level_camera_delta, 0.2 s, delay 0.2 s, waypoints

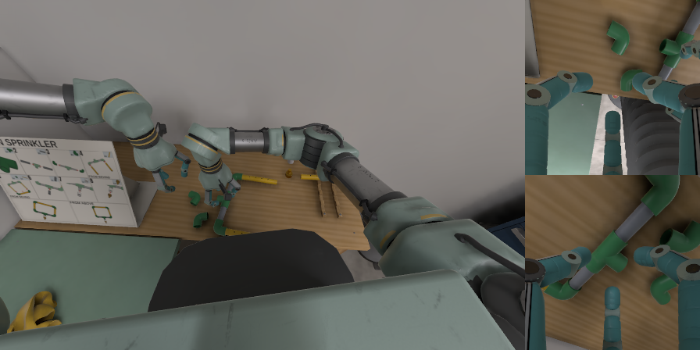R -137 517 307, 0 100 0, -100 0 -3, 49, tips 0 -32 147, 28 16 147, -28 16 146. L -267 425 307, 0 100 0, 80 0 60, 46, tips 0 31 146, 27 -15 147, -27 -15 146. Base. Head -7 53. Camera 600, 0 80 60, 100 0 0

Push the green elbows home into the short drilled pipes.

R489508514500517500501t500499500i500500500m500500500 L501500500500500501501t500501500i500500500m501500500 B500500500 E500500
